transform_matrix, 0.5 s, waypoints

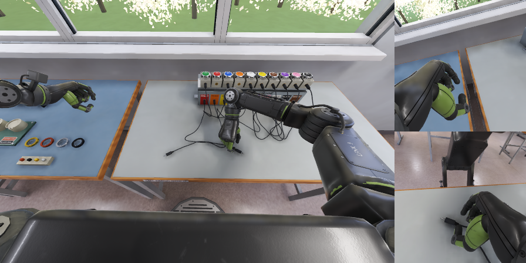R 379 -166 29, -21 -37 -90, -85 52 -1, 13, tips 17 27 106, 17 67 108, 6 44 74, -10 40 66, -21 39 59. L 468 416 192, 15 -40 -90, -98 -18 -8, 13, tips 17 -27 107, 17 -67 108, 6 -44 74, -10 -40 66, -21 -39 59. Base. Head 1 56. Camera 94 3 560, 56 1 -83, 2 -100 0
right matrix: -0.473 -0.855 -0.213 0.379 -0.771 0.519 -0.370 -0.166 0.427 -0.011 -0.904 0.029; gripper: 0.013; thumb: 0.017 0.027 0.106; index: 0.017 0.067 0.108; middle: 0.006 0.044 0.074; ring: -0.010 0.040 0.066; little: -0.021 0.039 0.059
left matrix: 0.132 -0.980 0.146 0.468 -0.898 -0.181 -0.401 0.416 0.420 -0.078 -0.904 0.192; gripper: 0.013; thumb: 0.017 -0.027 0.107; index: 0.017 -0.067 0.108; middle: 0.006 -0.044 0.074; ring: -0.010 -0.040 0.066; little: -0.021 -0.039 0.059
base: 0.000 0.000 0.000
head: 0.021 0.970

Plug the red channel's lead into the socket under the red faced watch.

right matrix: -0.471 -0.858 -0.202 0.368 -0.773 0.513 -0.373 -0.182 0.424 -0.019 -0.906 0.008; thumb: 0.016 0.027 0.106; little: -0.021 0.038 0.058
left matrix: 0.132 -0.980 0.146 0.468 -0.898 -0.181 -0.402 0.416 0.420 -0.078 -0.904 0.192; gripper: 0.012; thumb: 0.017 -0.028 0.106
